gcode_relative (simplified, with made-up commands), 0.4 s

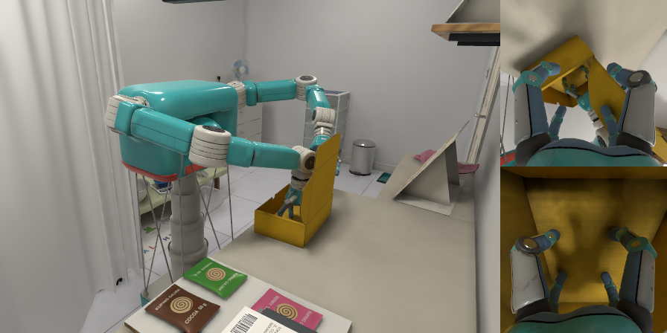R 507 -25 814, 0 1 -100, -74 68 1, 89, tips 0 -51 123, 52 0 122, 0 51 123, -50 0 123. L 510 138 938, 27 -59 -76, 92 39 2, 88, tips 0 51 123, 51 0 123, 0 -51 123, -50 0 123. Base. Camera 857 -855 1327, -51 79 -34, 84 55 2

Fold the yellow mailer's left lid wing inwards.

T1 G91 G1 X0.3 Y0.3 Z0.1 A-0.3 B0.2 C-0.3 S89.7
T1 M100 (index) -1.5 0.0 1.6
T1 M100 (middle) 0.0 0.5 0.9
T1 M100 (ring) -1.1 0.0 0.4
T2 G91 G1 X25.6 Y-32.1 Z-1.0 A-0.3 B0.0 C12.5 S88.8
T2 M100 (ring) -1.2 0.0 -0.1
